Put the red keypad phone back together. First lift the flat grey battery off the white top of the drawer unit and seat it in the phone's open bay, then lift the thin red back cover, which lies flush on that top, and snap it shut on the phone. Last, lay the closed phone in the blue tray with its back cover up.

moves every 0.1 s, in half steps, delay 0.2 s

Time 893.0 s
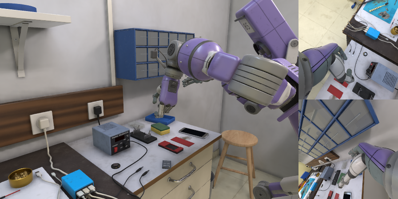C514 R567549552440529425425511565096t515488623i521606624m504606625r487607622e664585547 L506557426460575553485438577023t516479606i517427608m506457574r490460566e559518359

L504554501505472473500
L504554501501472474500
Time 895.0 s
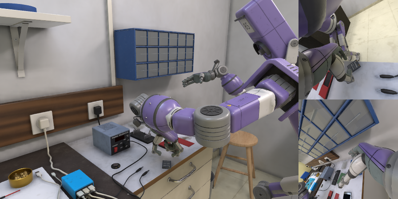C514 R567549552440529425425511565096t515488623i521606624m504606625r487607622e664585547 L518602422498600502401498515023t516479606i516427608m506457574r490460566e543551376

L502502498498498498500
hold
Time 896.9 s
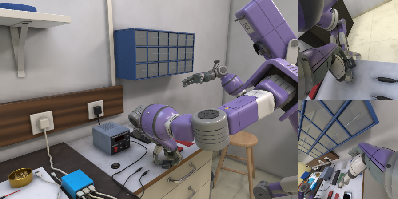C514 R567549552440529425425511565096t515488623i521606624m504606625r487607622e664585547 L518610422500600500401500511018t517476606i517430607m506457574r490460566e543554378

Lt500498499i500503499m500500497r500500498
Lt500497498i500503498r500500497
Lt500495499i500505499m500500497r500500497
Li501505499m500500497r500500497
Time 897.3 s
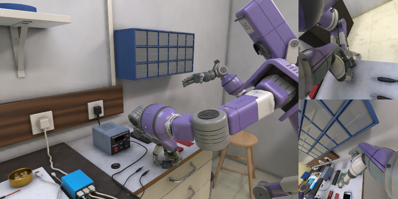C514 R567549552440529425425511565096t515488623i521606624m504606625r487607622e664585547 L518610422500600500401500511017t517476606i517431607m506457572r490460564e543554378

Lm500500497r500500497
L500502500m500500497r500500497
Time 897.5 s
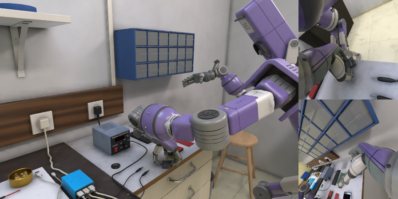C514 R567549552440529425425511565096t515488623i521606624m504606625r487607622e664585547 L518610422500600500401500511017t517476606i517431608m506457570r490460562e543554378

L500500500m500500497r500499497
L500494500
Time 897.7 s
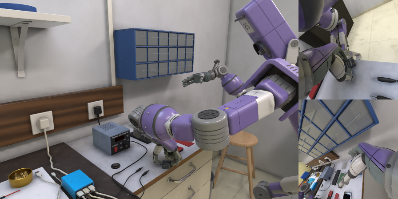C514 R567549552440529425425511565096t515488623i521606624m504606625r487607622e664585547 L518610422500600500401500511017t517476607i517431608m506457569r490460561e543554378

L500486500m500500497r500499497
L500478500
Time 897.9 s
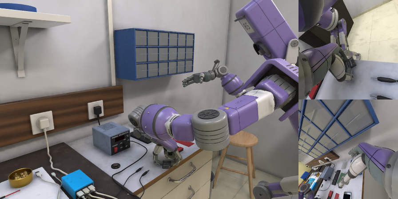C514 R567549552440529425425511565096t515488623i521606624m504606625r487607622e664585547 L518610422500600500401500511017t517476607i517431608m506456567r490459559e543554378

L500474500m500499497r500499498
L501478508500494500500
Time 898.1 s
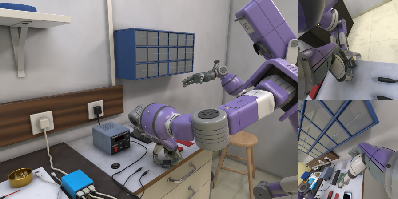C514 R567549552440529425425511565096t515488623i521606624m504606625r487607622e664585547 L518608422500600500401500511017t517476607i517432608m506456565r490458557e543553377

L504482518500486500500
L508480531500476500500
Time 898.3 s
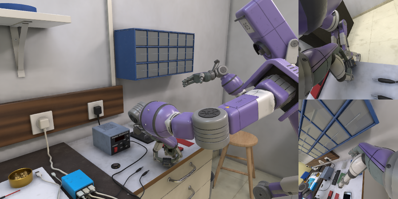C514 R567549552440529425425511565096t515488623i521606624m504606625r487607622e664585547 L518606422500600500401500511017t517476607i517432608m506456564r490458556e543552377

L511478539500468500500
L512482545500464500500
